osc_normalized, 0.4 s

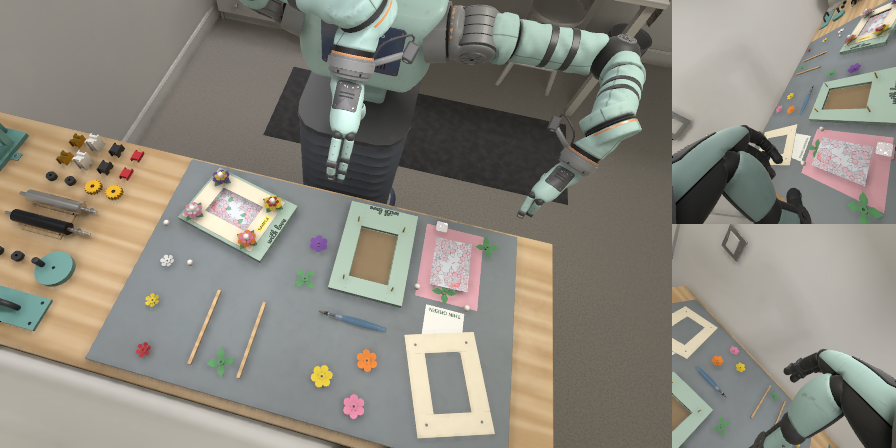R 476 53 415, 0 0 -100, 100 0 0, 81, tips 13 -10 103, 18 89 104, 3 90 105. L 365 421 228, 0 0 -100, -88 48 0, 21, tips 14 -16 90, 14 -63 91, 5 -36 62. Base. Camera 866 120 911, -46 -9 -88, -25 97 4

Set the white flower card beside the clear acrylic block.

[0.002, 0.001, -0.001, 0.000, 0.000, 0.000, -1.00, 0.000, 0.000, 0.000, 0.000, 0.000, 0.000, 0.000, 0.000, 0.000, -0.020, 0.006, -0.721, -0.004, 0.010, -0.100, 0.48, 0.000, 0.000, 0.000, 0.000, 0.000, 0.000, 0.000, 0.000, 0.000, 0.000, 0.000, 0.000]
